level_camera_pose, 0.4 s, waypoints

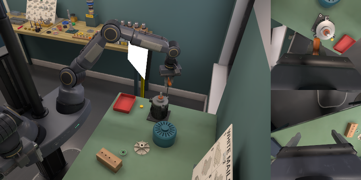R -381 669 381, 0 100 0, 52 0 85, 110. L 185 714 931, -1 100 0, -99 -1 -11, 15. Camera 1751, 0 63 78, 100 0 0
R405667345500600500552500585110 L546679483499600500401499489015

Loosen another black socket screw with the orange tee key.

L546677483500600500426500433000
